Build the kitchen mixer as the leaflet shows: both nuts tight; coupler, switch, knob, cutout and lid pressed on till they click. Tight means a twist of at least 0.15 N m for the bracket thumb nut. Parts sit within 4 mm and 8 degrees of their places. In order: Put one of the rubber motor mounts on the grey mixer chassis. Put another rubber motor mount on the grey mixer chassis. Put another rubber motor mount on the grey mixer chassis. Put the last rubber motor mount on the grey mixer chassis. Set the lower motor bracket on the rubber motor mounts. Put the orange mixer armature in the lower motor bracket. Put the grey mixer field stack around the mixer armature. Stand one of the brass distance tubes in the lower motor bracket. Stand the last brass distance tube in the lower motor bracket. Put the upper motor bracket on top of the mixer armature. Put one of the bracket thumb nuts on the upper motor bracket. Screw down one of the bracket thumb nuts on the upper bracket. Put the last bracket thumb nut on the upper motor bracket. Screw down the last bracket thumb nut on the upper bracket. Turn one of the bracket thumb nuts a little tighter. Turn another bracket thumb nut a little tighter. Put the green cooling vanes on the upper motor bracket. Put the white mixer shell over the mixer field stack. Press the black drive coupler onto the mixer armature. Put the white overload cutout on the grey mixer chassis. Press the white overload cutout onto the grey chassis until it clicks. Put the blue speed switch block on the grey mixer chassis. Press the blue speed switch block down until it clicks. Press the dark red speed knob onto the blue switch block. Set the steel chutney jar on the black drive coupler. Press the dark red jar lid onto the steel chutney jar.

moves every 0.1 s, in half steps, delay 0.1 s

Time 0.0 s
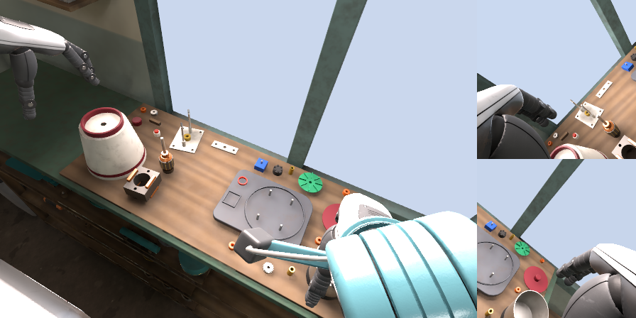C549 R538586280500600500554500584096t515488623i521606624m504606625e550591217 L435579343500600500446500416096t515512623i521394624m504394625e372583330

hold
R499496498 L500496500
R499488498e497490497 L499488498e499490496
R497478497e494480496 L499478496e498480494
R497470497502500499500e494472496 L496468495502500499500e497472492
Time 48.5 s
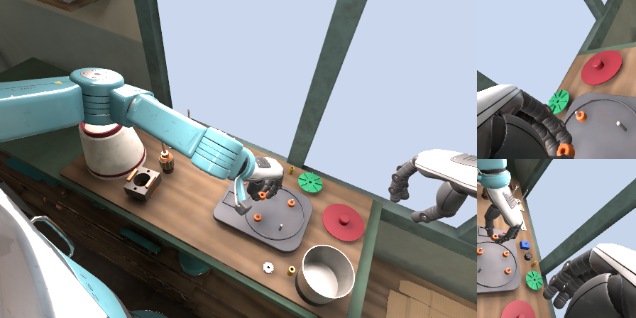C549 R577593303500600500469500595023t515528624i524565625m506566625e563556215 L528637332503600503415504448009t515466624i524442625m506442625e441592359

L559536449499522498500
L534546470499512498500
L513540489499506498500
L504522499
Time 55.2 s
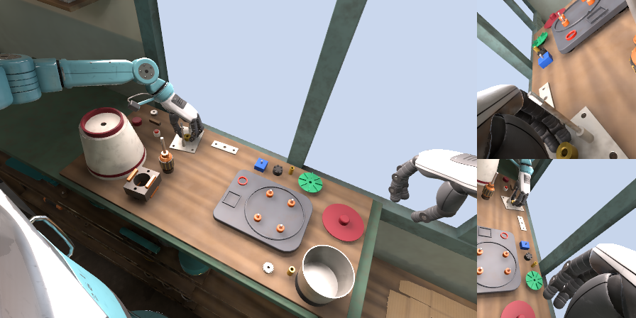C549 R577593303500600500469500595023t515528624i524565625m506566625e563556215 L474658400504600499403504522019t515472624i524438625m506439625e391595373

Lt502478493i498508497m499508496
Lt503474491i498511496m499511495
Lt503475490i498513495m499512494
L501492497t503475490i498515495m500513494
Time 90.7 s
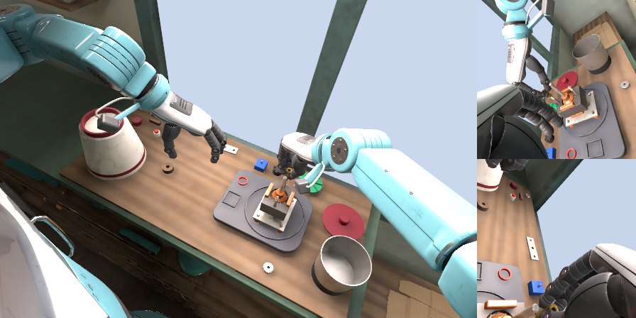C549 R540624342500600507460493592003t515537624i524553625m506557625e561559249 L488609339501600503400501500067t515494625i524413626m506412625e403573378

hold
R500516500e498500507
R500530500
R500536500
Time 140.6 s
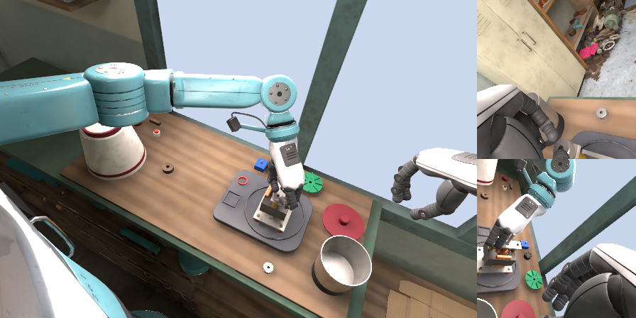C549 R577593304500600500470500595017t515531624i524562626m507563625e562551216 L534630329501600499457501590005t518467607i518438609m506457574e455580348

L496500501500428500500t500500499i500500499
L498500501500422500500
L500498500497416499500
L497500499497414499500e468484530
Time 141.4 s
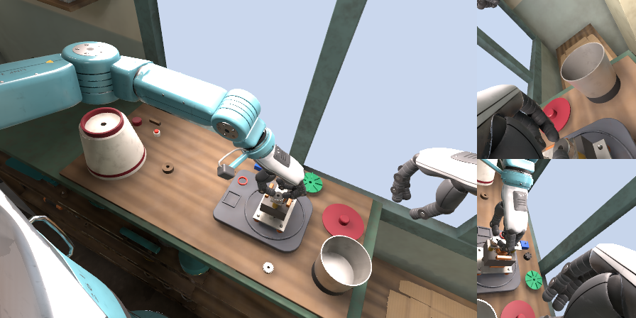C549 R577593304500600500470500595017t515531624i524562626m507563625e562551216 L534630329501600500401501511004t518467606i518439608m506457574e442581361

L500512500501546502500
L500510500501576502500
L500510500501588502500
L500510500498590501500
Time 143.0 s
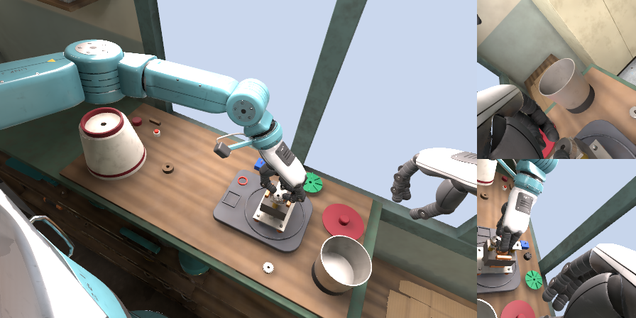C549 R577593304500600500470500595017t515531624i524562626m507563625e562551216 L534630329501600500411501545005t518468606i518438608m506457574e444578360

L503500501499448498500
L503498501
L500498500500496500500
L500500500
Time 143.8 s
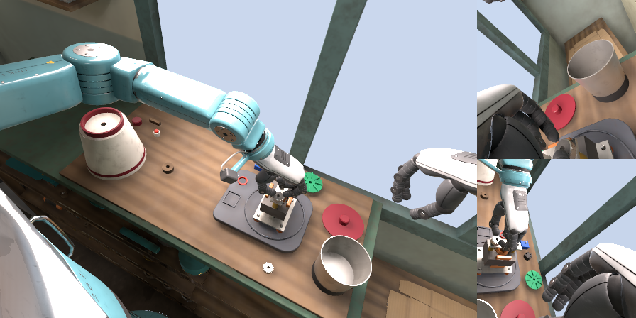C549 R577593304500600500470500595017t515531624i524562626m507563625e562551216 L534630329502600500400502507005t518468606i518438608m506457574e442581361

L499512498501542502500e500500500
L500510500501572502500e505500496
L500510500501584502500t500500501
L500510500500584500500
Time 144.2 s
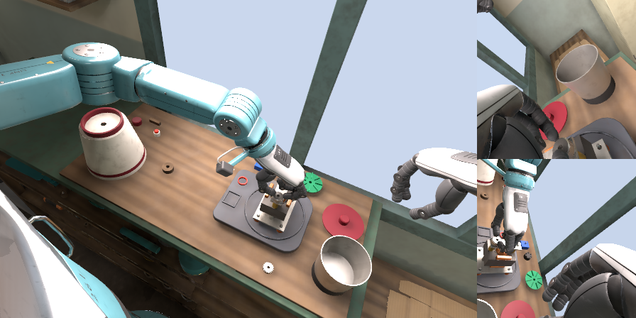C549 R577592304500600500470500595017t515531624i524562626m507563625e562551216 L534631329501600500405501531005t518468606i518438608m506457574e443581361

L500510500498586501500i500501500e543510458
L500510500501586502500e559488444
L500506500500576500500t500500502e565480434
L500498500500554500500
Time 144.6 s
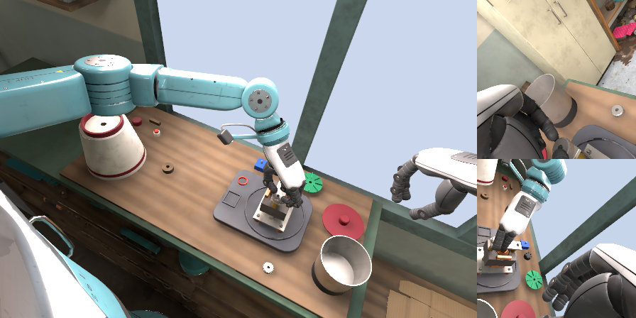C549 R577593304500600500470500595017t515531624i524562626m507563625e563551216 L534631329501600499439501579005t518467605i518438607m506457574e451581353

L498494501500520500500i500502500
L501496502500476500500i500502500
L499498503500444500500i500501500
L498500501500428500500t500500499i500499500
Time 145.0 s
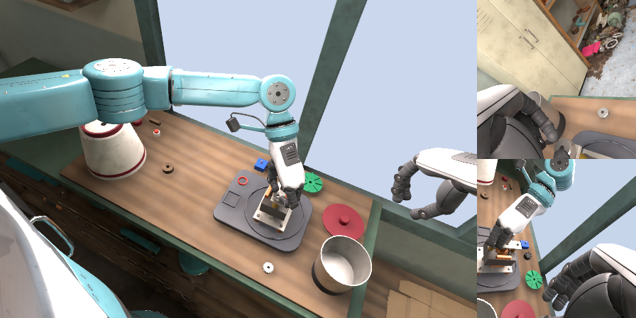C549 R577593304500600500470500595017t515531624i524562626m507563625e562551216 L534630329500600499452501588004t518467607i518439608m506457574e455579348

L498498501500420500500i500499500
L500498500499416498500
L497500499497416499500e472474528
L497500497497418499500e485506511
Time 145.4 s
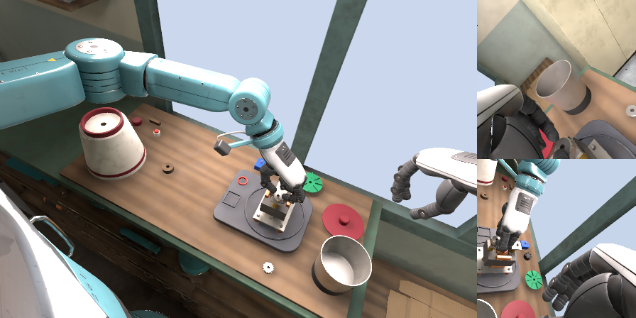C549 R577593304500600500470500595017t515531624i524562626m507563625e562551216 L534630329501600501409501542005t518467606i518439608m506457574e443576361

L500504500497434499500e494532500
L503512501499456498500
L501514502500500500500
L500510500501548502500
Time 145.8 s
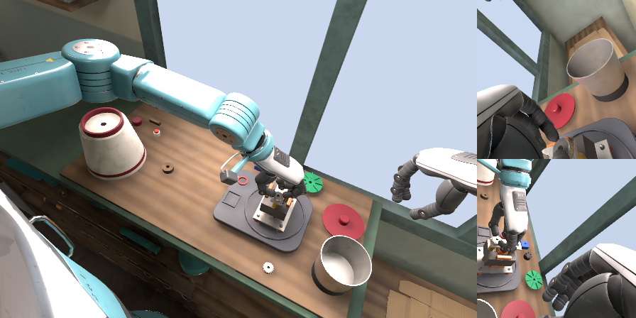C549 R577593304500600500470500595017t515531624i524562626m507563625e562551216 L534631329502600500400502504004t518467606i518438608m506457574e442580361

L500510500501578502500
L502510499501586502500
L502510499500588500500
L500510500498588501500t500501502i500501501e549508452
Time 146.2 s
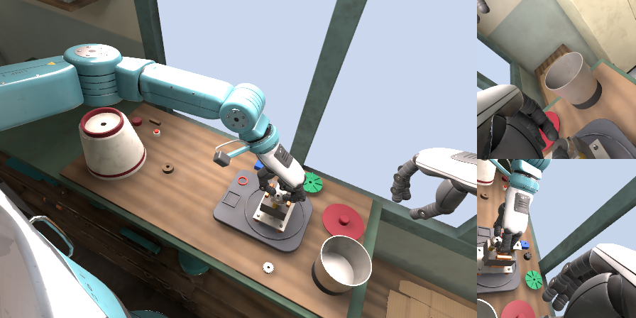C549 R577593304500600500470500595017t515531624i524562626m507563625e562551216 L534631329501600500412501547005t518467605i518438607m506457574e444581359

L500510500499588503500t499501502e563486435
L500504500500572500500e563476435
L500498500499548498500t499502502i500502501
L501494502500506500500
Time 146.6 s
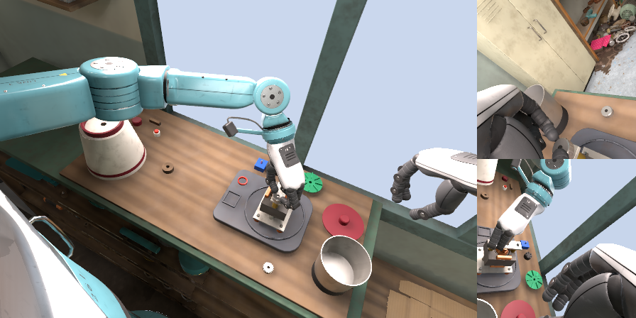C549 R577593304500600500470500595017t515531624i524562626m507563625e562551216 L534631329500600499452501588004t518467606i518438608m506457574e455580348

L501496502500464500500
L499498503500436500500i500501499
L496500501499424498500t500499499i500500499
L498498501499418498500i500499499
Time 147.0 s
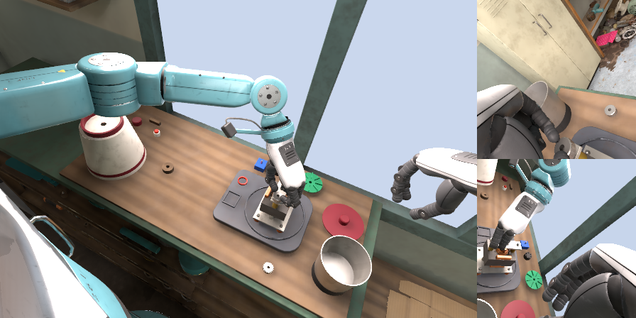C549 R577593304500600500470500595017t515531624i524562626m507563625e562551216 L534630329500600500438500579005t517468607i518440608m506457574e451580353

L499498498497418499500i500499500
L499500498497420499500
L497502499498422501500e490500508
L499504498497440499500e496532499
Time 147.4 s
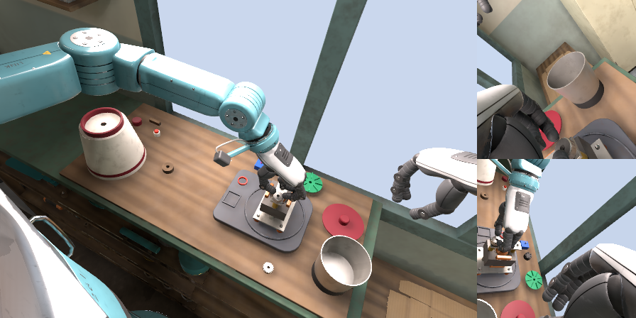C549 R577593304500600500470500595017t515531624i524562626m507563625e562551216 L534630329501600501405501532005t517468606i518439608m506457574e443574361

L502512499497464499500
L501512502500508500500
L501510502501552502500
L501510502501578502500t501500501
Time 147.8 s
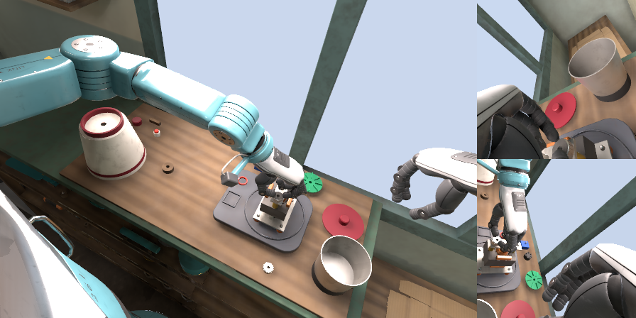C549 R577592304500600500470500595017t515531624i524562626m507563625e562551216 L534631329502600500401502514005t517467606i518439607m506457574e443578361

L501510502500584500500
L501510502500586500500
L500510500501586502500
L500512500501586502500t499501501e565494434
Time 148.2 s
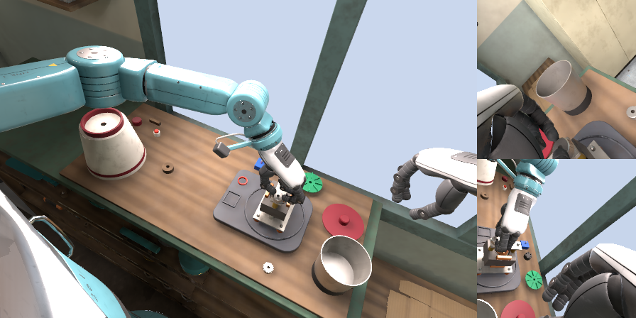C549 R577592304500600500470500595017t515531624i524562626m507563625e562551216 L534631329501600500421501561004t518467606i518438607m506457574e446582358

L500506500498570501500e563478435
L500498500499548498500t499501502
L501494502500508500500i499501502
L501496504500464500500
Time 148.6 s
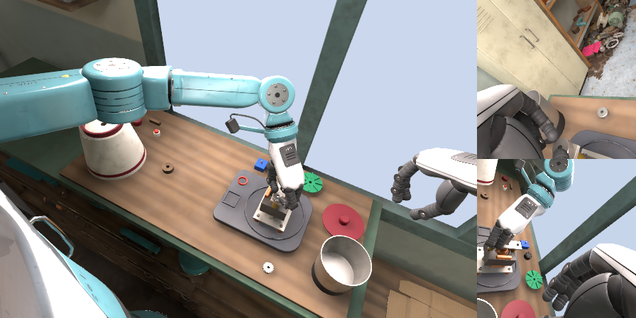C549 R577593304500600500470500595017t515531624i524562626m507563625e563551216 L534630329501600499459501591005t518467607i518438608m506457574e457579346

L499498503500436500500i500501500
L498500501500424500500t500500499i500500499
L500500500499418498500
L499498498497418499500
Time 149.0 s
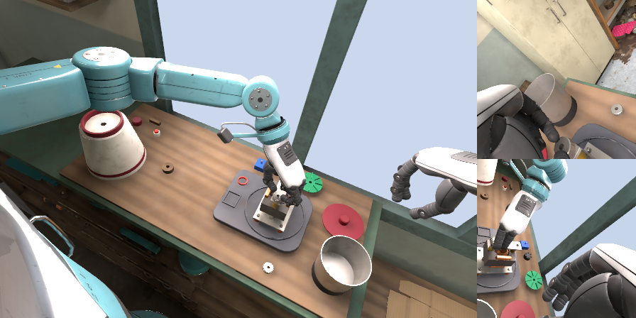C549 R577592304500600500470500595017t515531624i524562626m507563625e562551216 L534630330500600500428500569005t517468607i518439608m506457574e448579356

L497498497497420499500e478472522
L497500499497422499500e487504511
L500506500499440498500
L503512501500464500500
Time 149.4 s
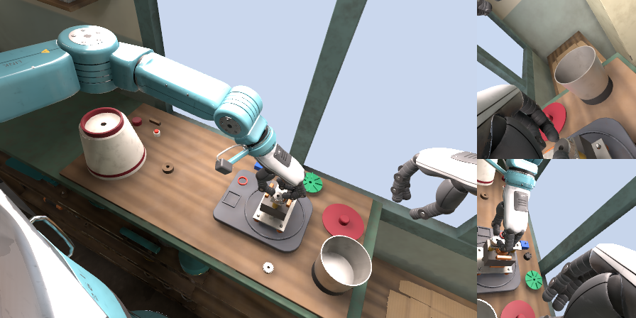C549 R577593304500600500470500595017t515531624i524562626m507563625e562551216 L534630329501600500402501519005t517468606i518439608m506457574e443575362

L503512501500508500500
L500512500501550502500
L500510500501574502500
L500510500499582503500
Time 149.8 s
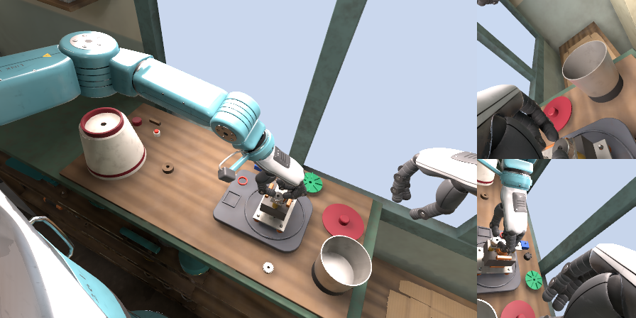C549 R577592304500600500470500595017t515531624i524562626m507563625e562551216 L534631329501600500404501527005t517467606i518438607m506457574e443578361

L501510502498584501500
L501510502500586500500
L503510501500586500500t500500502
L500504500498572501500i500501501
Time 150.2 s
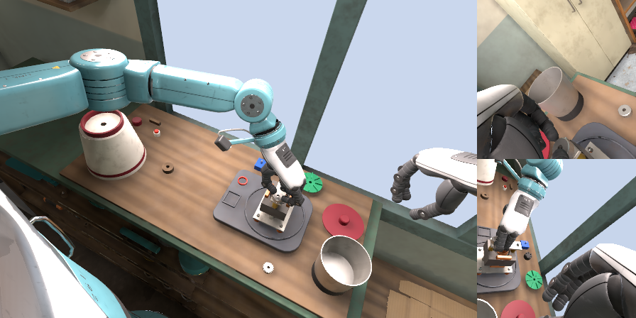C549 R577592304500600500470500595017t515531624i524562626m507563625e562551216 L534631329501600500435501576005t518467605i518438607m506457574e452582352

L497498499498550501500
L500496500500512500500
L501496502500468500500i500502500
L499498503500438500500i500501500
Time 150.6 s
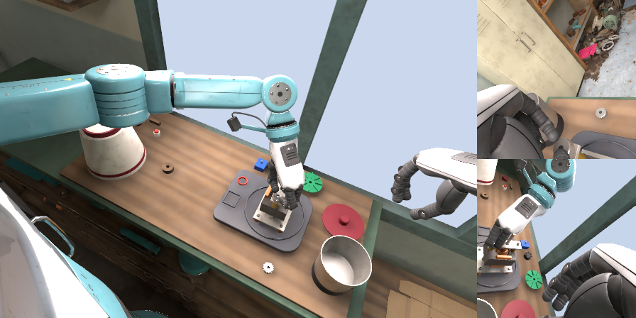C549 R577593304500600500470500595017t515531624i524562626m507563625e563552216 L534630329500600499457501590005t518467607i518438608m506457574e457580346

L498498501499426498500t500500499i500500499
L497500499499420498500e448484553
L497500499497416499500
L497500499498416501500e474492523
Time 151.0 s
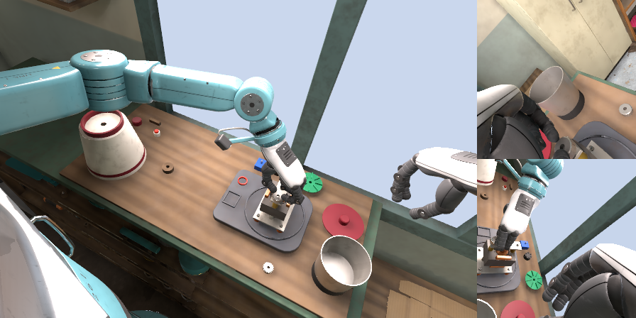C549 R577592304500600500470500595017t515531624i524562626m507563625e562551216 L534630330501600501419500559004t518467607i518439608m506457574e446581358

L499500498497418499500e487522506
L502504499497438499500
L502512499499466498500
L500512500500514500500
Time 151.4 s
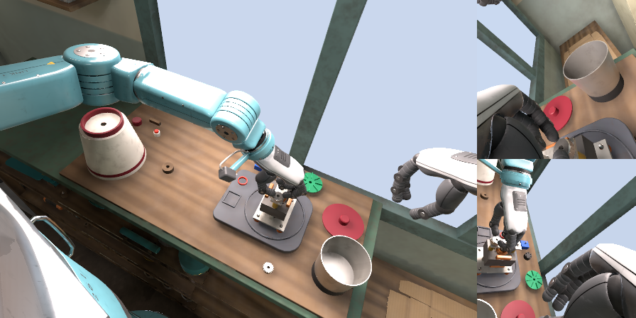C549 R577592304500600500470500595017t515531624i524562626m507563625e562551216 L534630329501600500400501509004t518467606i518439608m506457574e442582361

L500510500501558502500
L501510502501582502500
L502510499500588500500
L500510500498588501500i500501501
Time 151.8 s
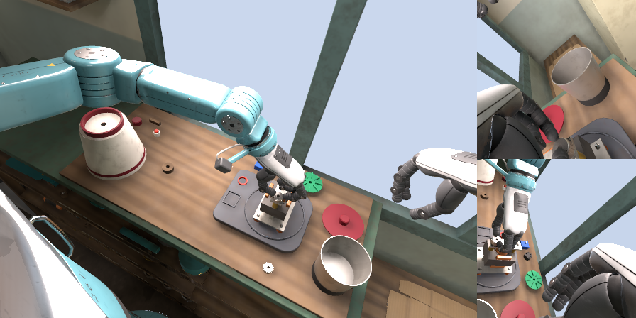C549 R577593304500600500470500595017t515531624i524562626m507563625e562551216 L534631329501600500407501537005t518467605i518438607m506457574e443582360

L500510500499588503500t499501502e555492450
L502508499500584500500e567478436
L500502500500564500500e557482437
L500496500500538500500i500501501
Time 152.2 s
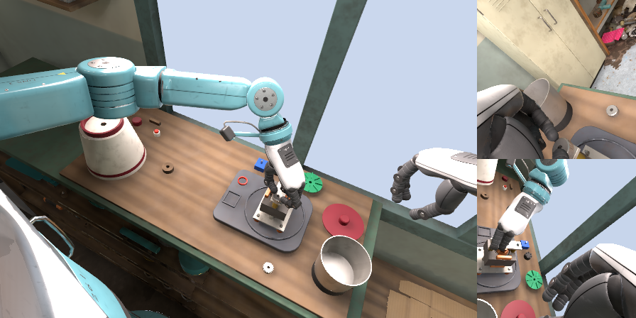C549 R577593304500600500470500595017t515531624i524562626m507563625e563551216 L534631329500600499445501584005t518467606i518438607m506457574e453581350

L501496502500494500500t499501502
L501496504500454500500
L497498503499432498500t500500499
L498500501499422498500
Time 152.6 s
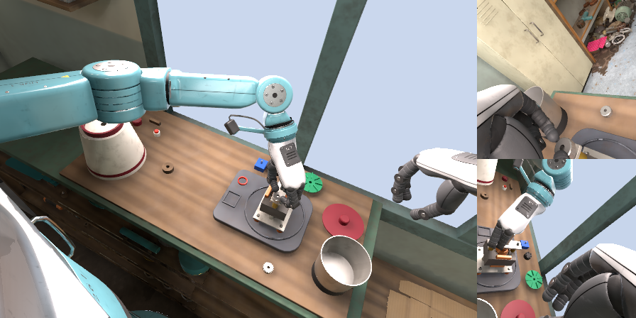C549 R577593304500600500470500595017t515531624i524562626m507563625e563551216 L534630329500600500440500580005t517468608i518439608m506457574e450581354

L499500498497418499500i500500499e453478547
L499500498497416499500e466478532
L497500499498416501500e478506516
L497498499497428499500
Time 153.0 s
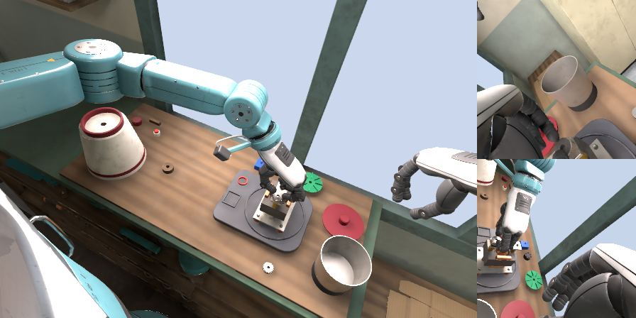C549 R577592304500600500470500595017t515531624i524562626m507563625e562551216 L534630329501600500409501541005t517468606i518439608m506457574e443578360

L502496499499458498500e497514499
L503498501
L500502500500496500500
hold
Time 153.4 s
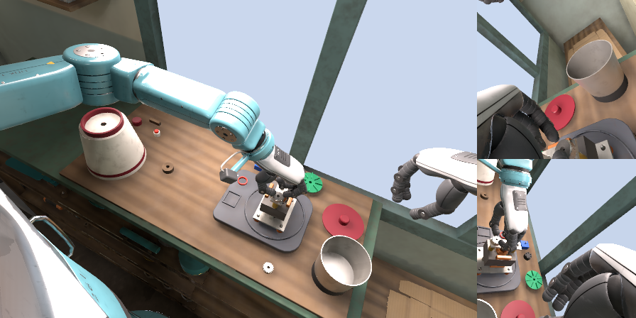C549 R577592304500600500470500595017t515531624i524562626m507563625e562551216 L534630329502600500400502509005t517468606i518439608m506457574e442581361

hold
L500508500500494500500
L500514500500492500500
L499512498501522502500e500500500
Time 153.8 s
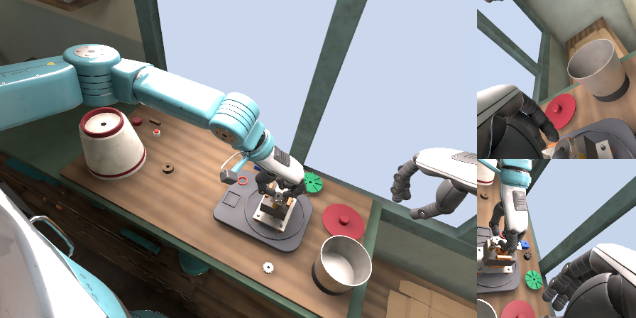C549 R577593304500600500470500595017t515531624i524562626m507563625e562551216 L534630329502600500400502506005t517468606i518439608m506457574e442582361

L500510500501560502500e503492501
L500510500499580503500t501500501i500500501e510504492
L500510500501584502500
L500510500500586500500
